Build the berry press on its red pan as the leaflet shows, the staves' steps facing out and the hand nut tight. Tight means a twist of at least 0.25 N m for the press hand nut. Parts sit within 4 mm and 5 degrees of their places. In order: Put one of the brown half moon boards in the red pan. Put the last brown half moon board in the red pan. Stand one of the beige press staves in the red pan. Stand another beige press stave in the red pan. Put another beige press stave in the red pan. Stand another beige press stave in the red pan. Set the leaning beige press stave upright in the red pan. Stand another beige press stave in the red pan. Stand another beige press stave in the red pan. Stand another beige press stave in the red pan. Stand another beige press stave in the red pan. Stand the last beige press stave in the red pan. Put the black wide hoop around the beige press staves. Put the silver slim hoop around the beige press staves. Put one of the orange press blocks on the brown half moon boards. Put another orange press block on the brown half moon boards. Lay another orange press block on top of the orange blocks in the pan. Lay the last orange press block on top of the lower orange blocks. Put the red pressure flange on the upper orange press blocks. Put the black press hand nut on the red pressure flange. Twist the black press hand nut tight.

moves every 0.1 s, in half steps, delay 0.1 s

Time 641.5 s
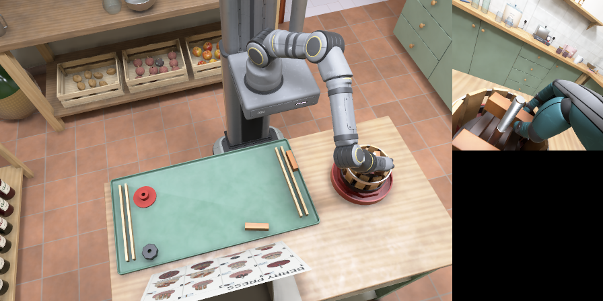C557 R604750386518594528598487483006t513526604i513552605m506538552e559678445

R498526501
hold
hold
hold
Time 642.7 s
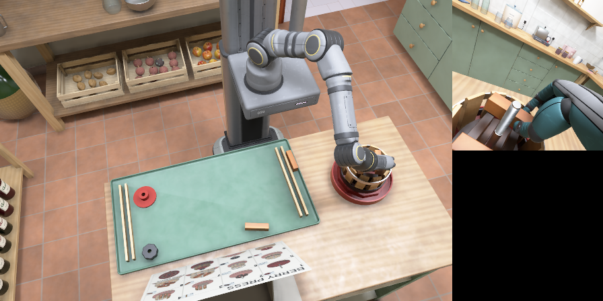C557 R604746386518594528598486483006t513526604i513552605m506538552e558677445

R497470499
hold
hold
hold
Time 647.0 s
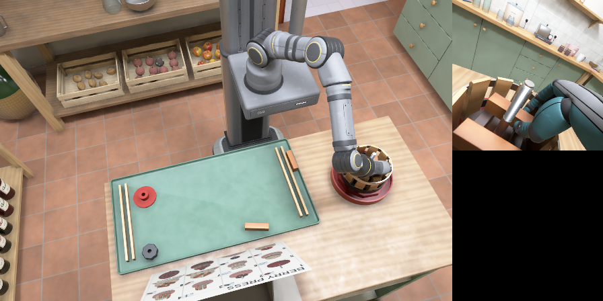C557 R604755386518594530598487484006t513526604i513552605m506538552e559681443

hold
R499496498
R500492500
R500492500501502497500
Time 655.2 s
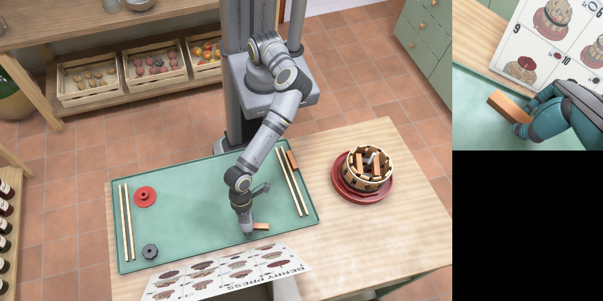C557 R503774349515597520494521402008t513524605i513552606m506536563e536693425

Rt501512497i502488496m500500497
Rt501514496i502487496
R500494500t501514496m500500497
R500484500m500500497
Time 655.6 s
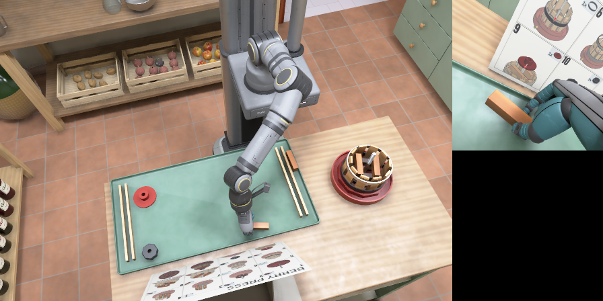C557 R503774349515597520494521402007t513524604i514550605m506536560e536693425

R500470500i502487495
R498456501m500500497
R498452501e508482510
R498456501
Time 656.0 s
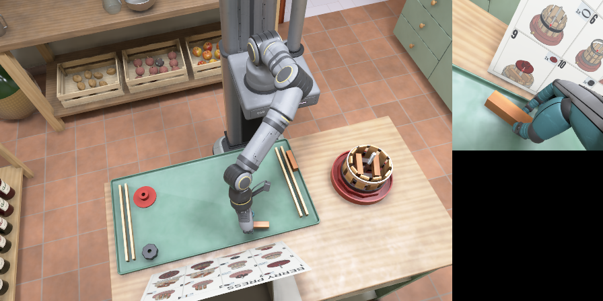C557 R503770349515597520494521402006t513525604i514550605m506537557e537691426

R500468500t502513496m500500498
R500480500
hold
Rm500501498
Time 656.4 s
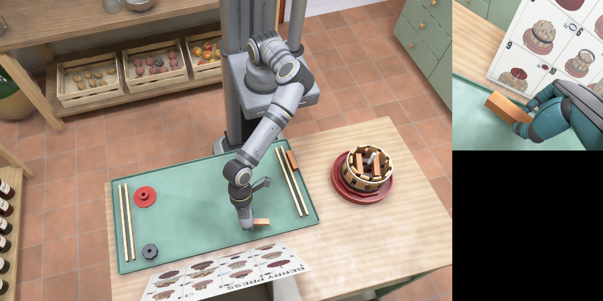C557 R503764349515597520494521402006t513525604i514550605m506537555e537689427

hold
hold
R510484505
R524468512
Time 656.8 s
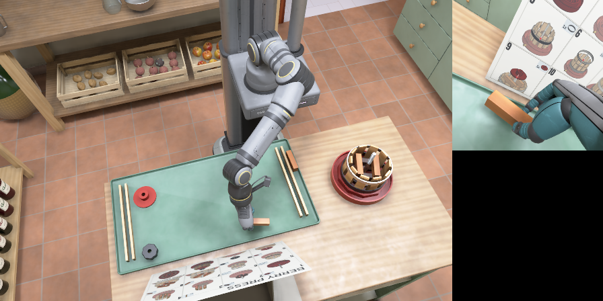C557 R503764350515597520494521402007t513525604i514551605m506538553e537689427

R548448524
R570434537499502498500
R589428547499504498500e568440566
R600426554499504498500e571438578
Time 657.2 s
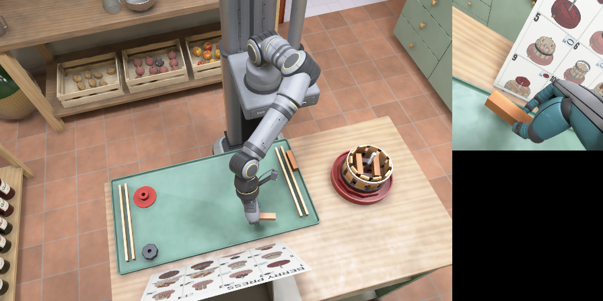C557 R510757353515597519494520402007t513525604i514551605m506538553e542683432

R606428558499504498500e568442588
R611428560e560446595
R612428562499502496500e555452599
R613430562500502496500
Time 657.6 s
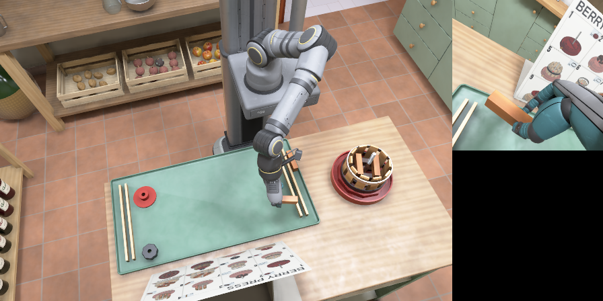C557 R527745362517597517492519402007t513525604i514550605m506538553e554673445

R613432562500504496500
R615434561501504497500
R616436563499504498500e539488601
R616440563499504498500e537498597
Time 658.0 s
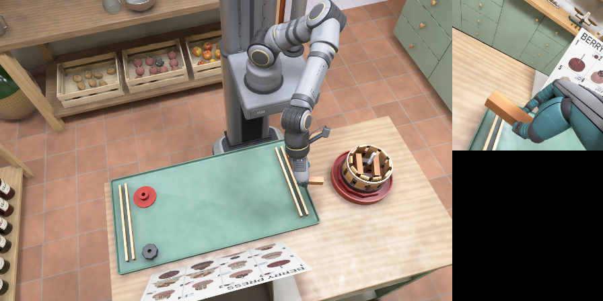C557 R545734372519597516490518402007t513525604i514550605m506538553e561667462

R618444562e536506593
R619448564499504498500e532512589
R621452563e530518585
R621460565499504496500e528524579
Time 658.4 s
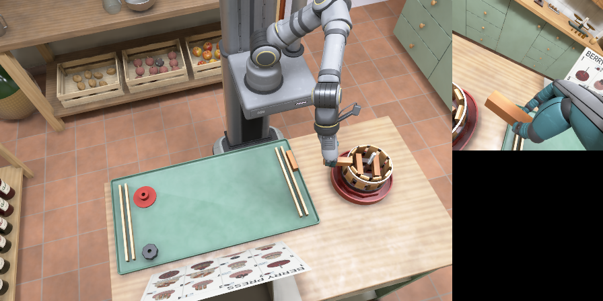C557 R565724382520597515488518402007t513525604i514550605m506538553e567667478

R624474566e528530573
R621494565499504496500
R602532553
R575568540
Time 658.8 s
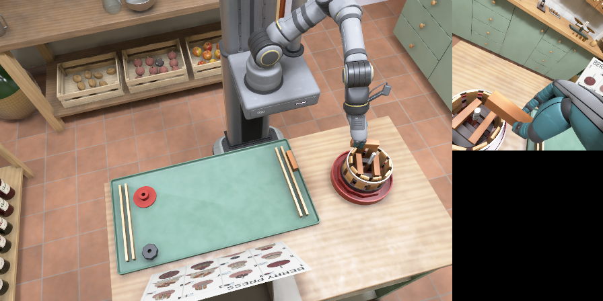C557 R585719393521597513486517402007t513525604i514550605m506538553e572672490

R543594524
R521600511e518530508
R506590504
R500570500
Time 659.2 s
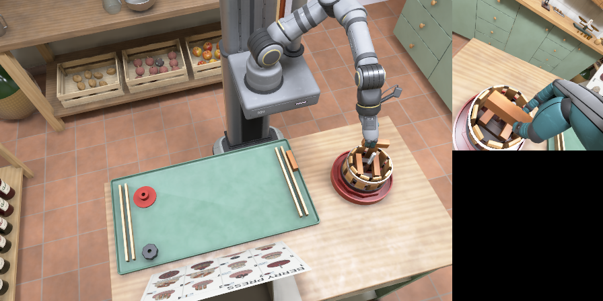C557 R595732398522597513486517402007t513525604i514550605m506538553e575677495

R497544499
hold
R497506499
hold
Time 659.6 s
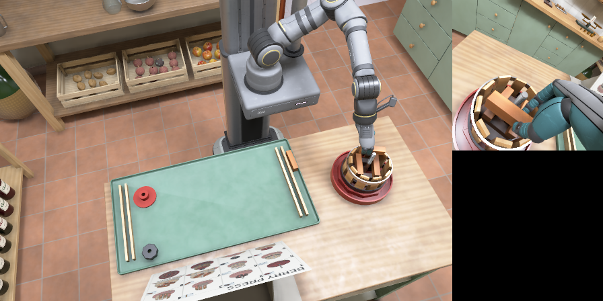C557 R596741398522597513486517402007t513525604i514550605m506538553e577679495

hold
R497500499497502499500
R497502499495504498500
R497512499
R497522499496504500500
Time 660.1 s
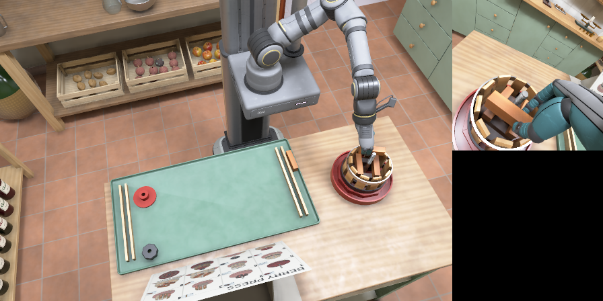C557 R596742398523597512485516402007t513525604i514550605m506538553e577679495

R497530499t503513496
R497532497
R497528499
R497524499
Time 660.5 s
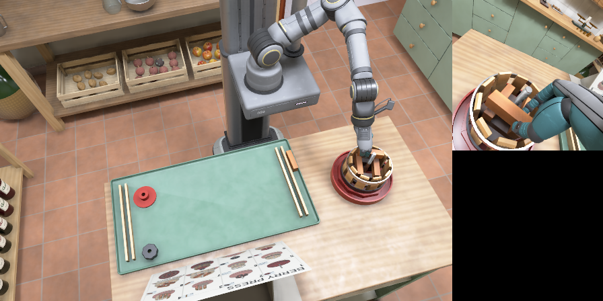C557 R596746398523597510483514402007t514525604i514550605m506538553e577681496

hold
hold
hold
R499496498500498500500
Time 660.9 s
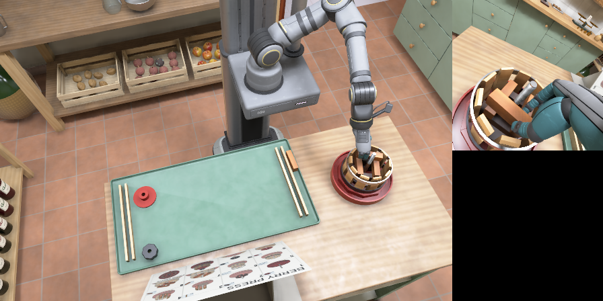C557 R596749398523597509483514402007t515525604i514550605m506538553e578681495

R497492499t500513496
R497492497500496500500
R497494497502496499500
R497498497502494499500
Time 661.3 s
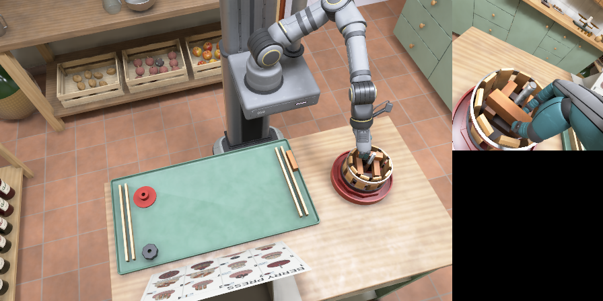C557 R596748398523597510484513402007t515525604i514550605m506538553e577681495

R499498498500494500500
R497498499500494500500
R497498499500494500500
R497498497500494500500
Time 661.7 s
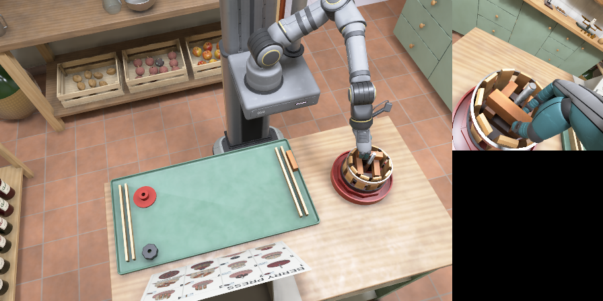C557 R596748398522597511488514402007t515525604i514550605m506538553e577679494

R497500497500494500500e501500497
R497504499
R497508499
R497508499500498500500
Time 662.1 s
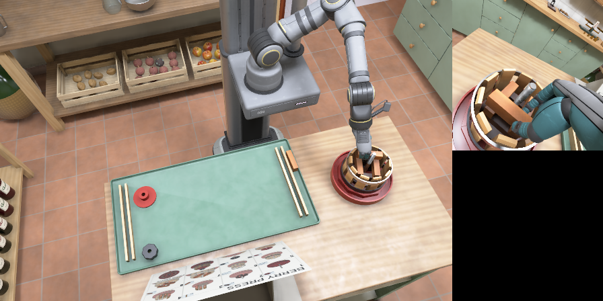C557 R595748398522597511491514401007t515525604i514550605m506538553e577679494

hold
hold
hold
Rt499510497i501491497
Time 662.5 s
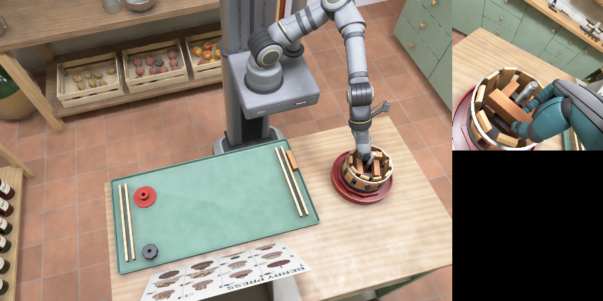C557 R595749398522597511492514401007t515525604i514550605m506538553e577679494

Rt500503499i500497499
Rt500499500i500501500
Rt500499500i500501500
Rt500499500i500502500
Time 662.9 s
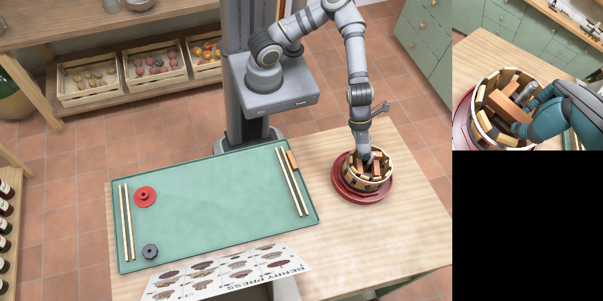C557 R595749398522597512492514401009t514523604i513551605m506538553e577679494

Rt500498500i500502500
Ri500502500
hold
R499496498t500501500i500503500m500499504
R499484498t499501500m500498506
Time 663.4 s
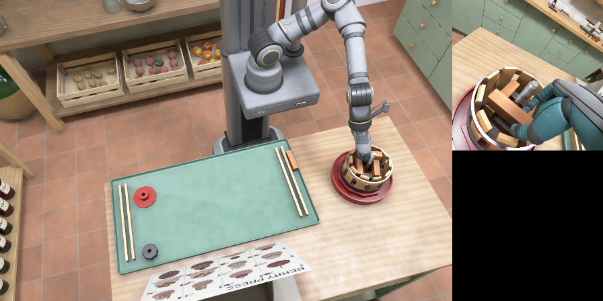C557 R595749398522597512492514401012t514521604i513554605m506538553e577679494

R499468498m500499507
R497450499m500500505
R497434499t499500500i499500500m500500502
R497420499m500500502
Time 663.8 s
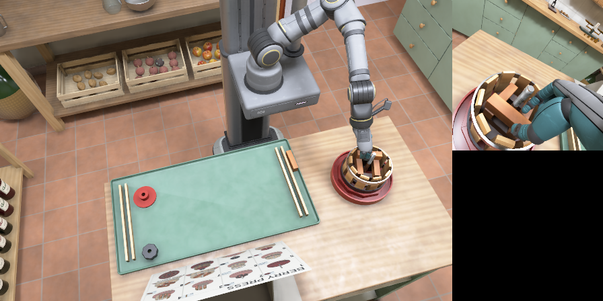C557 R595745398522597512492514401012t514522604i513556605m506536560e576678494

R497410499e488486509
R497418499
R497434499m499501501
R497460499
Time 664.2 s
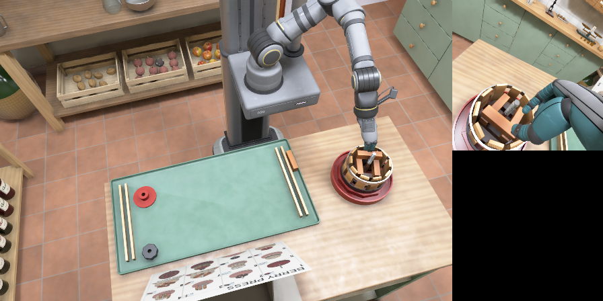C557 R595732398522597511492514401012t513522604i512556605m506536562e574676496

hold
R497492499
hold
hold
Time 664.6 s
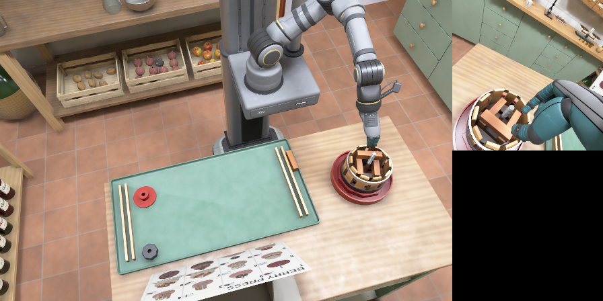C557 R595727398522597512492514401012t513522604i512556605m505537562e573675496

hold
B500497500
B500487500
B500473500
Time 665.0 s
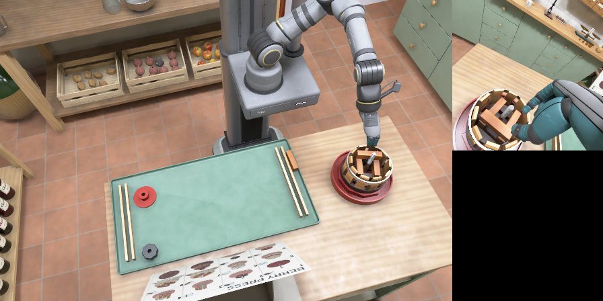C557 R595727398521597512492514401012t513522604i512556605m505537562e573675496

B500459501
B500448501
B500442500
R499500498 B500439500
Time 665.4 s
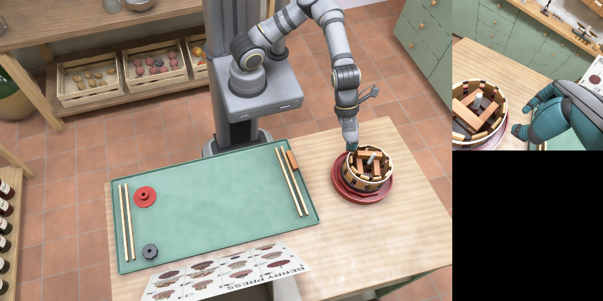C557 R576726394522597512492514401012t513522604i512556605m505537562e557674492

B500441501
B500446501
B500454501
B501466500
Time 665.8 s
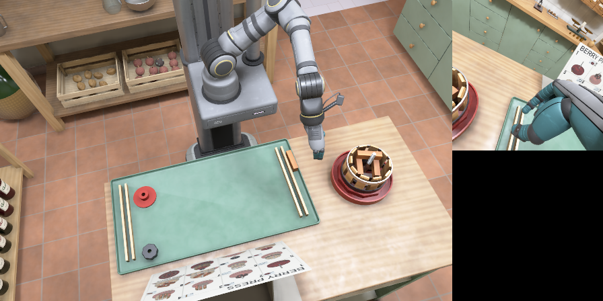C557 R553726388522597512492514401012t513522604i512556605m505537562e533675487

B501481500
hold
hold
hold
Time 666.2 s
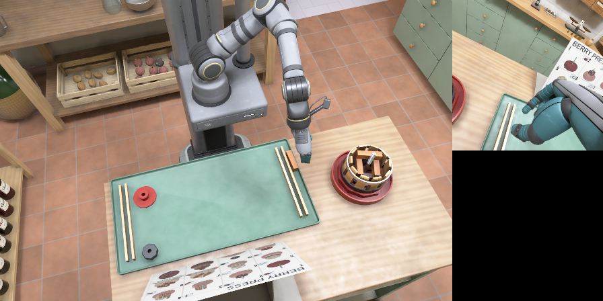C557 R546726386522597512492514401012t513522604i512556605m505537562e524675484

hold
hold
hold
hold
Re483478496
